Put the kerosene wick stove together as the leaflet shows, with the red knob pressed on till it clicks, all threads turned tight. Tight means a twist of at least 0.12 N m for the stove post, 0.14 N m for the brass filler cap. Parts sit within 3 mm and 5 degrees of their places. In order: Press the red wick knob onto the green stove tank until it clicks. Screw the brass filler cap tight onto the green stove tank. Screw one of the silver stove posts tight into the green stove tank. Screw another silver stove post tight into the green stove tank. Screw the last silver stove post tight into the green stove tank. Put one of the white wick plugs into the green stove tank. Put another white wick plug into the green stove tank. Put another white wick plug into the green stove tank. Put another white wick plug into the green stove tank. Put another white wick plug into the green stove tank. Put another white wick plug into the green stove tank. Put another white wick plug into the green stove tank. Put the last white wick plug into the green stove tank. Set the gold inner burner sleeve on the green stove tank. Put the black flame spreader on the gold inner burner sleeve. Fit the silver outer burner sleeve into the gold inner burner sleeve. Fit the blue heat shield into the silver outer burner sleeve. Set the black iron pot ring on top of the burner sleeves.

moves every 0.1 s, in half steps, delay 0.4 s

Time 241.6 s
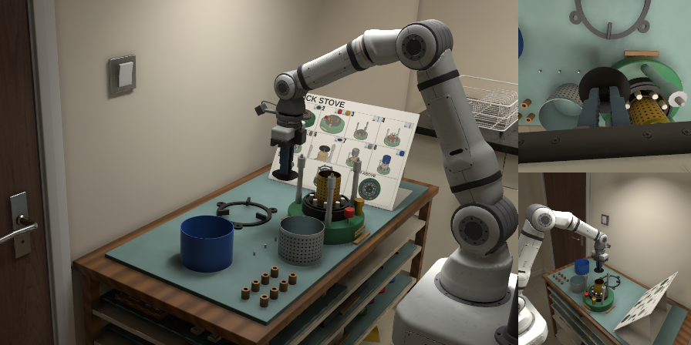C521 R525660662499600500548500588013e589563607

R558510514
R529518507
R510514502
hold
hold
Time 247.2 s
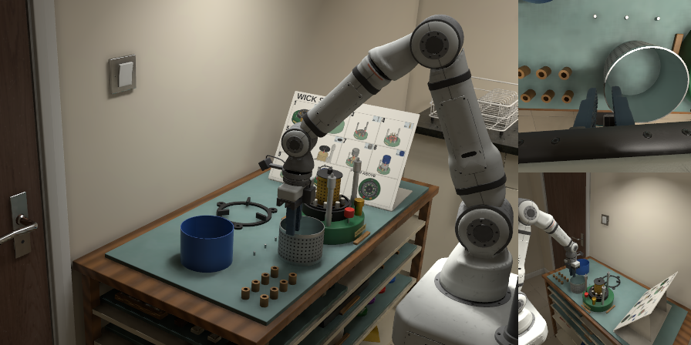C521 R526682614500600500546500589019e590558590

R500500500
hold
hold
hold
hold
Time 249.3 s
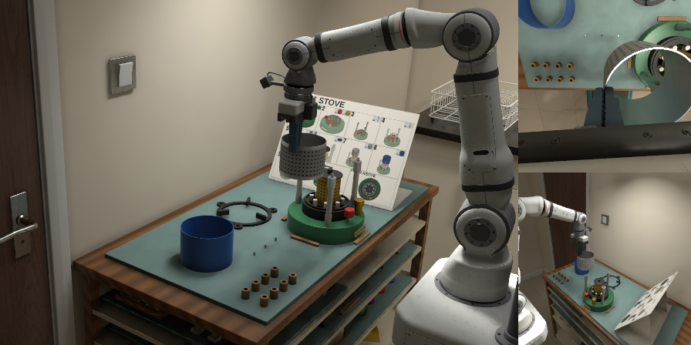C521 R524633630500600499547501588002e605553587

R584506545
R574524533
R544534518
R519530508
R504516502
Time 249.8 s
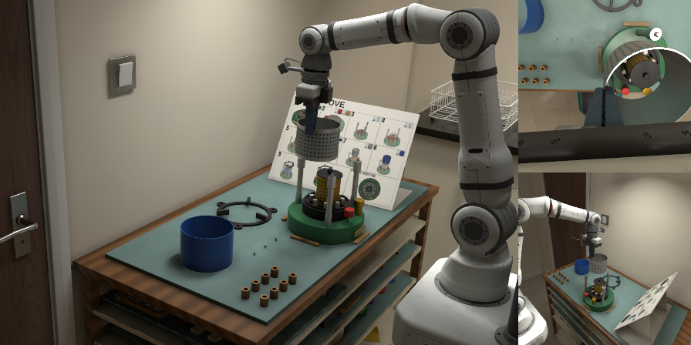C521 R537630652499600499547501588002e607554592

hold
hold
hold
R500500500
R500506500
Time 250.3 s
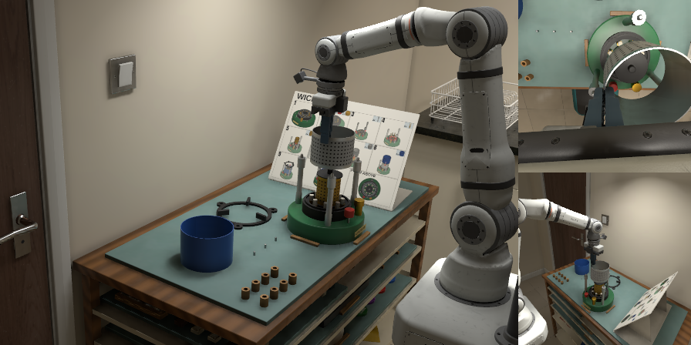C521 R546637655500600500547500588002e610553592

R500514500
R500528500
R500544500
R498556501
R498562501
R500560500
R502556499
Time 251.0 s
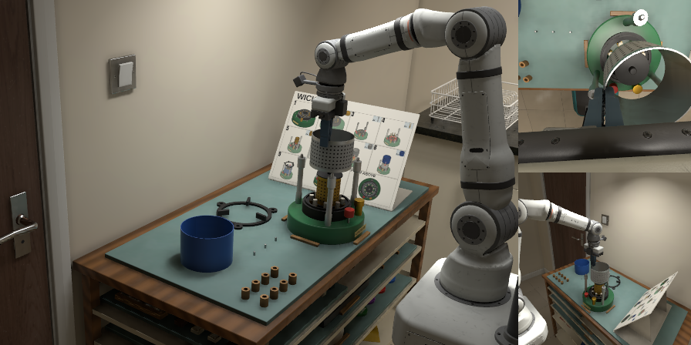C521 R546641655500600500547500588002e609553593

R502542499
R500528500
R500514500
R500504500
hold
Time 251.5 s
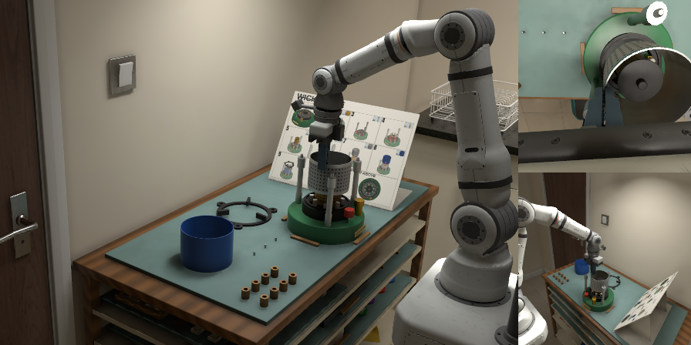C521 R546657655500600500548500588002e605555597

hold
R500502500
R501506502
R503508500
R502510499
R500510500
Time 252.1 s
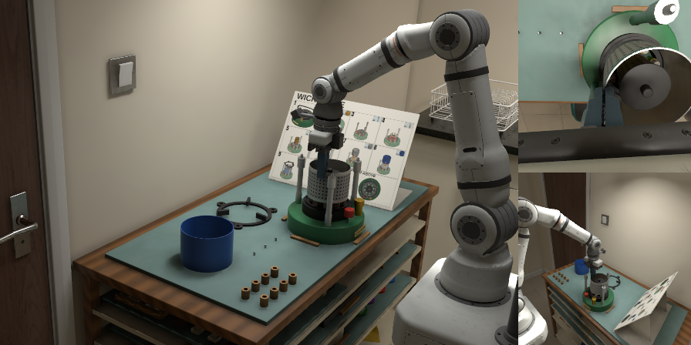C521 R545661655500600500548500588002e604556598

R500508500
R500508500
R500508500
R500508500
R502508499
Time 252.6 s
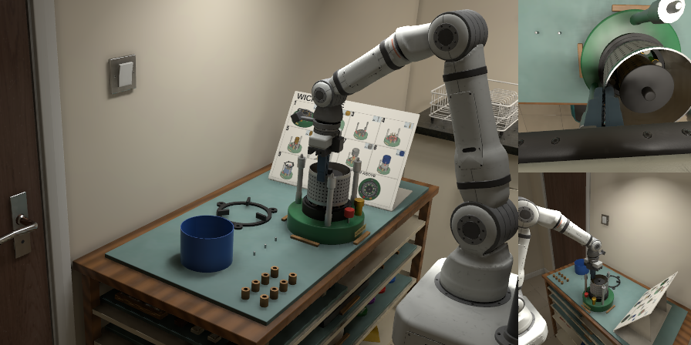C521 R546664656500600500548500588002e603556599

R502508499
R500506500
R500500500
hold
hold
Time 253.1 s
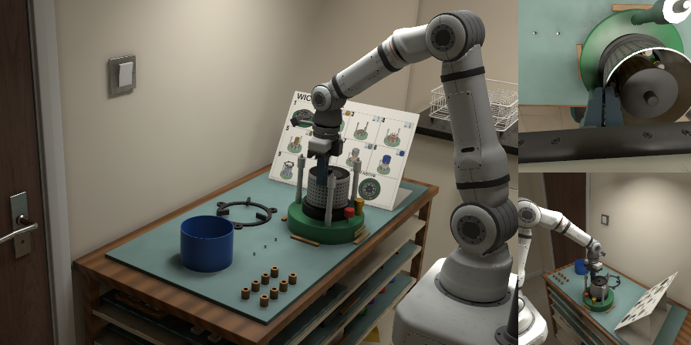C521 R546666656500600500548500588002e602557600

hold
hold
hold
R500500500500500500510
R500500500500498500507
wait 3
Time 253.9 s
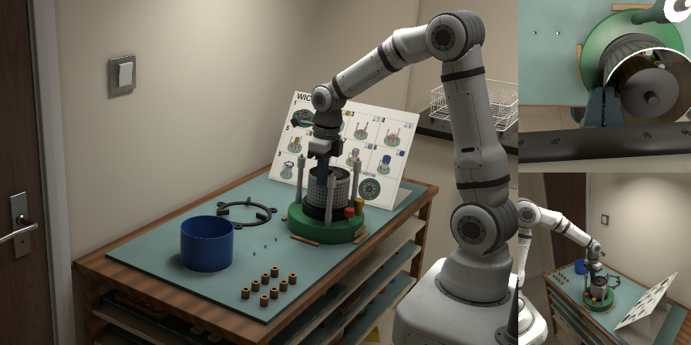C521 R546666655500600500548500588002e602557600

hold
R500484500
R499468498
R485470489
R465482477500500500511
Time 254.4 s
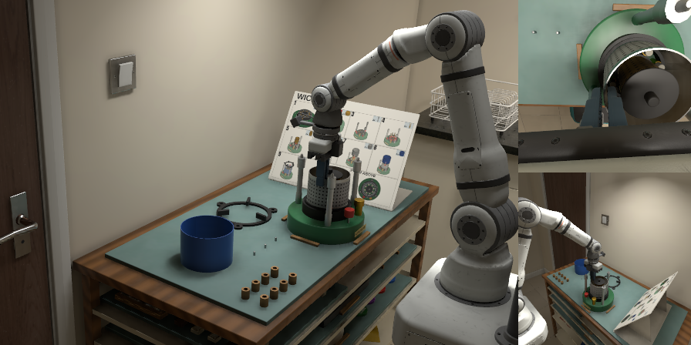C521 R546666655500600500547500588008e602557600

R441494463
R424504449
R416510442
R415512443
R416512445
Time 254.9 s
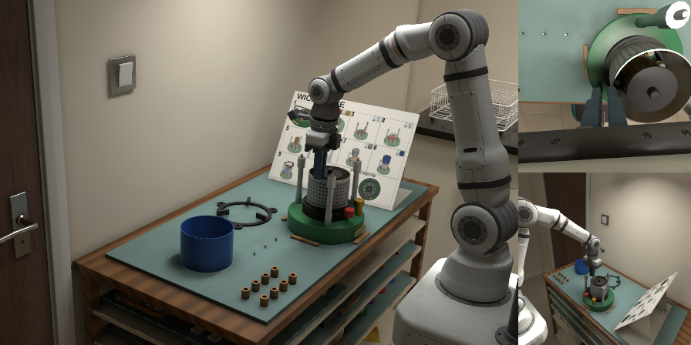C521 R542661653500600500547500588008e602556598

R416514445
R415514443
R415514443
R416516442
R417516444
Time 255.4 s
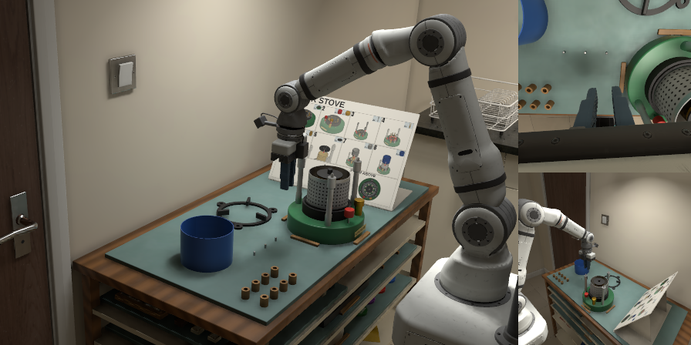C521 R520663638500600500547500588019e591559597

R416516445
R416516445
R416518442
R417520444
R421520448
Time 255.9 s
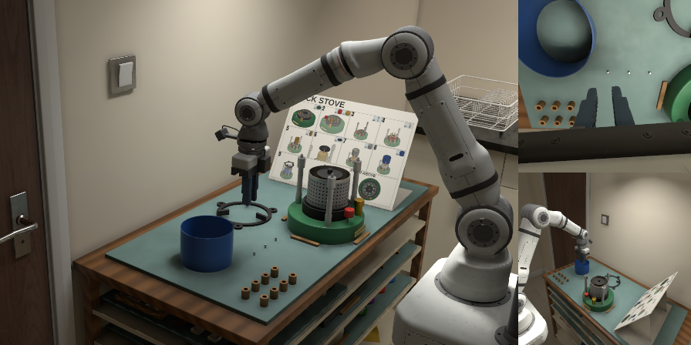C521 R497667622500600500547500588019e575566594

R432520455
R452518467
R472514482
R489508493
hold
